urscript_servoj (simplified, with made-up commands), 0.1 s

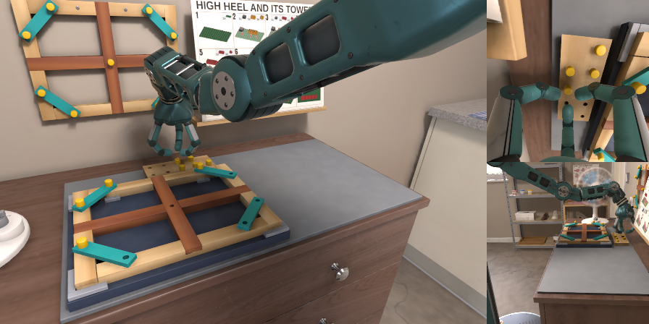R joints 12 54 43 -26 -65 -138, 674 -167 52, 0 0 -100, -65 76 0, 24, tips 0 -21 137, 18 10 136, -17 10 136. Torso joints 710. Base. Camera 102 296 386, 55 -71 -44, -78 -62 3
servoj([0.2029, 0.9357, 0.7419, -0.4510, -1.1349, -2.4050])
rq_move(213)
set_thumb([0.000, -0.021, 0.137])
set_index([0.018, 0.010, 0.136])
set_middle([-0.017, 0.010, 0.136])
set_torso([0.710])
set_base([0.000, 0.000, 0.0000])

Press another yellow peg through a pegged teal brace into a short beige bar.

servoj([0.2025, 0.9298, 0.7502, -0.4527, -1.1345, -2.4042])
set_middle([-0.017, 0.011, 0.136])
set_base([0.000, 0.000, -0.0004])
